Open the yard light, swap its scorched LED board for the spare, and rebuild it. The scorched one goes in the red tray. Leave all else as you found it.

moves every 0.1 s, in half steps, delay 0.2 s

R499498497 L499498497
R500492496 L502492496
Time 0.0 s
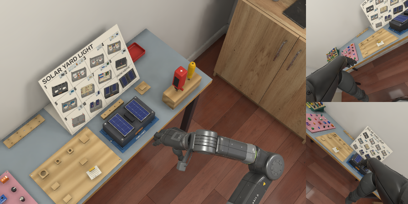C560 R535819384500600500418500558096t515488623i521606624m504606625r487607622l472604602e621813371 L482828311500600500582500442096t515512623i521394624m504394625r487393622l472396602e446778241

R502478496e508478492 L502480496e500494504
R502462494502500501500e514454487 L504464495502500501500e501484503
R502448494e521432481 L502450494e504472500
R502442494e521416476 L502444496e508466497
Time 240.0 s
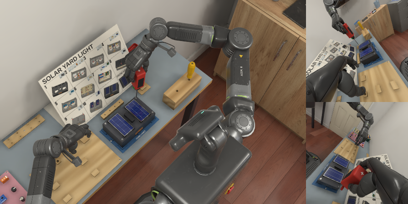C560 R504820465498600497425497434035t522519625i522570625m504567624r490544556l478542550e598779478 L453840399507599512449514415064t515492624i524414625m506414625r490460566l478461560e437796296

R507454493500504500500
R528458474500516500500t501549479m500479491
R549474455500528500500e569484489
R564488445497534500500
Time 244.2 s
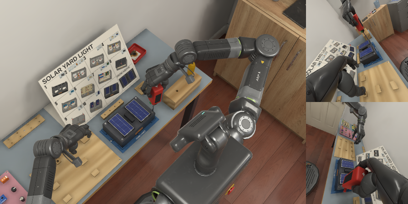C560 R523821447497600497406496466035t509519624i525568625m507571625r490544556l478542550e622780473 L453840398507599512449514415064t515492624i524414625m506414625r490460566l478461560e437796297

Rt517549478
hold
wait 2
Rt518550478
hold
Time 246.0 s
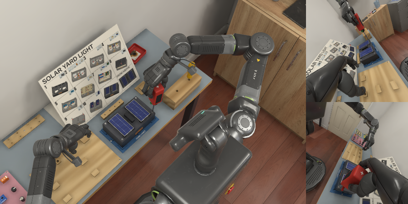C560 R523821448499600496423497437035t522519625i524569625m505567624r490544556l478542550e617780475 L453840399507599512449514415064t515492624i524414625m506414625r490460566l478461560e437796297

R501490499500478500500
R501492499t496549478i497474490
Rt495549478
Rt494549478m500484492
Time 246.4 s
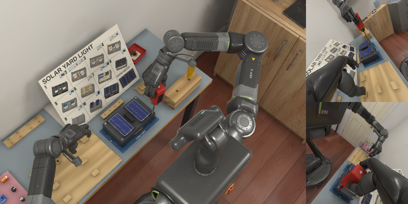C560 R523821448499600495439496421034t529519624i523570625m506565624r490544556l478542550e612780476 L453840399507599512449514415064t515492624i524414625m506414625r490460566l478461560e437796297

R501492499
R503472500t494549478e500484497
R504452501500504500500
R513456507500516500500t495548479m500481492
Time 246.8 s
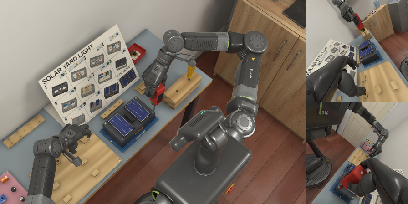C560 R523820448500600495439496421034t525519625i521570625m505566624r490544556l478542550e612780476 L453840399507599512449514415064t515492624i524414625m506414625r490460566l478461560e437796297

R523474511500530500500
R530488515500536500500
R529492516500538500500i499474491m499478490
R527492518500538500500
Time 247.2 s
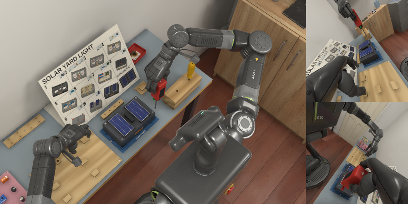C560 R525813449499600496431496428035t518520625i522570625m506569625r490544556l478542550e616778475 L453840399507599512449514415064t515492624i524414625m506414625r490460566l478461560e437796297

R524492518500538500500
R524494518500538500500
R524494518500536500500
R524494518500538500500
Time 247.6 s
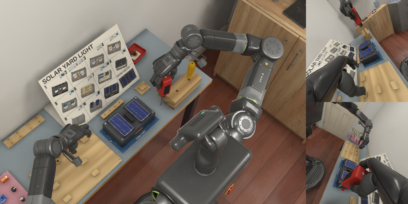C560 R531812453498600496414496450035t516520625i523570625m505570625r490544556l478542550e627781471 L453840399507599512449514415064t515492624i524414625m506414625r490460566l478461560e437796297

R523494519500538500500t502548479
R522494521499538499500
R522494521499536499500
R522494521500536500500
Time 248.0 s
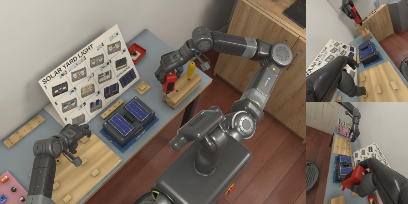C560 R535812457497600496404496472035t516520625i523570625m504570625r490544556l478542550e635784467 L453840399507599512449514415064t515492624i524414625m506414625r490460566l478461560e437796297

R520494522500538500500
R520494522500538500500
R519496524500538500500i498475491m501476489
R519496524500538500500
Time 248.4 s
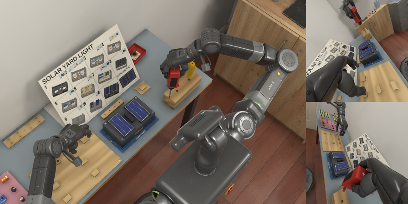C560 R540811462495600496400496503036t512520624i523570625m505571625r490544556l478542550e641787463 L453840399507599512449514415064t515492624i524414625m506414625r490460566l478461560e437796297

R516496524501538499500
R516496524501538499500t508547479m498474488
R515496525500536500500
R516496527499536499500
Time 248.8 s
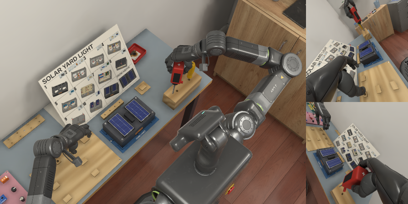C560 R545811468495600498405496531035t510520624i525569625m508571625r490544556l478542550e644789461 L453840399507599512449514415064t515492624i524414625m506414625r490460566l478461560e437796297

R515496525499536499500t511547480i496477492
R513500524500534500500
R510508521501530499500
R507522513501520499500
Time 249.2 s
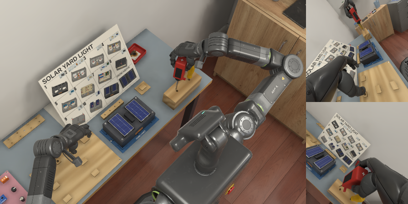C560 R548811473494600498416496555035t510520624i526569625m509571625r490544556l478542550e645790460 L453840399507599512449514415064t515492624i524414625m506414625r490460566l478461560e437796297

R503530506500510500500t510548479
R500522500
hold
hold
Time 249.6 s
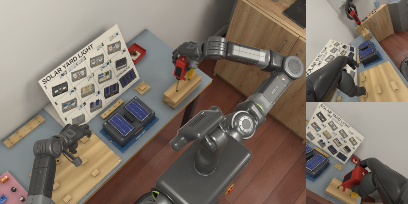C560 R550815477494600499426496567035t513520624i527569625m509571625r490544556l478542550e646791459 L453840399507599512449514415064t515492624i524414625m506414625r490460566l478461560e437796297

hold
hold
Rt509548479m496474488
hold
hold
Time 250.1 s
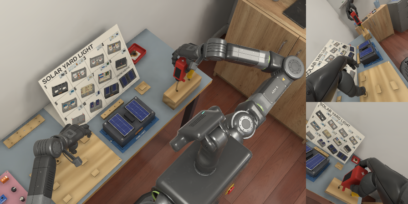C560 R550817477494600499426496567035t514520625i527569625m509571625r490544556l478542550e647791459 L453840399507599512449514415064t515492624i524414625m506414625r490460566l478461560e437796297

hold
hold
R499496499
R497496500
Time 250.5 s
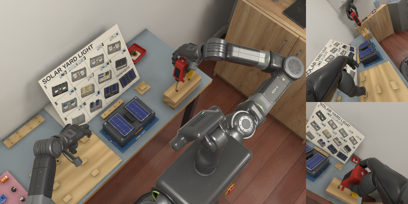C560 R550817477494600499426496567036t518519625i526569625m509569625r490544556l478542550e647791459 L453840399507599512449514415064t515492624i524414625m506414625r490460566l478461560e437796297

hold
hold
hold
R507498501501500499500
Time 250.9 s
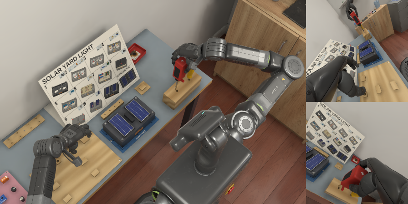C560 R549817477494600499426496567036t518519625i526569625m508569625r490544556l478542550e646791459 L453840399507599512449514415064t515492624i524414625m506414625r490460566l478461560e437796297

R514498505
R513498504501500499500i495476491m497476489
hold
hold
hold
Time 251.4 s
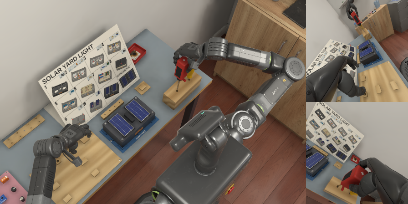C560 R551817478495600500426496567036t518519625i526569625m509569625r490544556l478542550e648792457 L453840399507599512449514415064t515492624i524414625m506414625r490460566l478461560e437796297

hold
hold
Rt504549478
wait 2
R499498499
R500502497
R500512497
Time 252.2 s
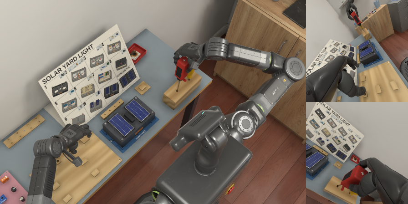C560 R551817478495600500426496567036t518519625i526569625m509569625r490544556l478542550e648792458 L453840399507599512449514415064t515492624i524414625m506414625r490460566l478461560e437796297

R500524497
R499540499
R500552500t503549478
R501554499
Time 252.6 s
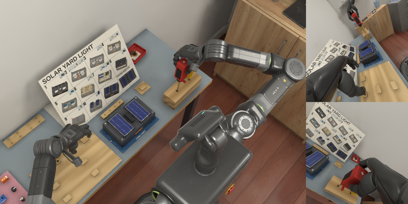C560 R551820478495600500426496567036t518519625i526569625m509569625r490544556l478542550e648792457 L453840399507599512449514415064t515492624i524414625m506414625r490460566l478461560e437796297

R500548497500500500500e506512494 Le501500499
R500536497
R499522499
R501512499
